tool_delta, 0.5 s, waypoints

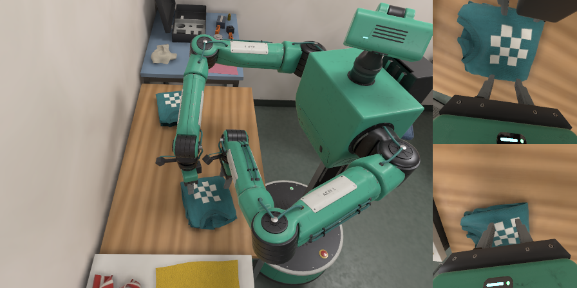R -53 917 577, 3 100 -6, -25 6 97, 47. L 79 916 604, -9 99 -9, -24 7 97, 47. Base. Camera 999, 4 76 65, 100 -5 0

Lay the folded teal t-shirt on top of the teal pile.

R497571527506500500500 L501571527507502501500 B500500500
